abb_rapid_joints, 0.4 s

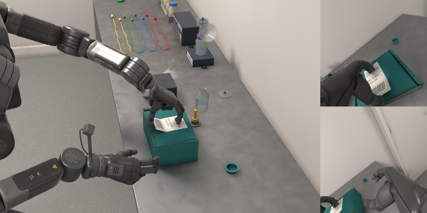R joints -46 44 12 132 -28 -28 149, 352 -348 167, 78 50 -38, 55 -84 0, 60, tips 15 10 125, 24 84 126, 6 84 125, -10 40 66, -22 39 59. L joints 63 -6 -79 67 30 -75 63, 513 -140 106, -5 1 -100, -98 17 5, 78, tips 15 0 125, 23 -93 126, 6 -93 125, -10 -41 66, -21 -39 60. Torso joints 373. Base. Camera -12 -1252 1009, 34 75 -57, 91 -41 0
T_ROB_R: MoveAbsJ [-46.3,44.5,11.9,131.8,-28.0,-28.4,148.8], vmax, fine, tool0;
T_ROB_R: g_MoveTo 59.6;
T_ROB_R: Set_thumb [14.5,9.5,124.6];
T_ROB_R: Set_index [23.5,84.1,125.8];
T_ROB_R: Set_middle [6.2,84.2,125.1];
T_ROB_R: Set_ring [-10.0,39.9,66.1];
T_ROB_R: Set_little [-21.6,39.3,59.4];
T_ROB_L: MoveAbsJ [63.2,-5.8,-79.0,66.7,30.1,-74.5,63.3], vmax, fine, tool0;
T_ROB_L: g_MoveTo 77.8;
T_ROB_L: Set_thumb [15.0,0.0,124.9];
T_ROB_L: Set_index [23.4,-92.8,125.7];
T_ROB_L: Set_middle [6.4,-92.8,124.9];
T_ROB_L: Set_ring [-9.6,-40.6,66.1];
T_ROB_L: Set_little [-21.2,-39.2,59.8];
Set_torso [373.1];
Set_base [0.0,0.0,0.0];

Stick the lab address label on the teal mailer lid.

T_ROB_R: MoveAbsJ [-46.3,44.5,11.9,131.7,-28.0,-28.4,148.8], vmax, fine, tool0;
T_ROB_R: g_MoveTo 59.7;
T_ROB_R: Set_thumb [14.6,9.3,124.6];
T_ROB_R: Set_index [23.5,84.3,125.8];
T_ROB_R: Set_middle [6.1,84.3,125.1];
T_ROB_R: Set_ring [-10.0,39.9,66.3];
T_ROB_R: Set_little [-21.0,39.5,58.6];
T_ROB_L: MoveAbsJ [62.6,-5.2,-79.1,68.5,30.1,-75.9,63.9], vmax, fine, tool0;
T_ROB_L: g_MoveTo 96.0;
T_ROB_L: Set_thumb [15.3,8.5,124.3];
T_ROB_L: Set_index [23.5,-102.7,125.6];
T_ROB_L: Set_middle [6.1,-108.5,124.7];
T_ROB_L: Set_ring [-9.6,-40.7,66.2];
T_ROB_L: Set_little [-21.0,-39.3,60.1];
Set_base [0.0,-0.1,0.0];
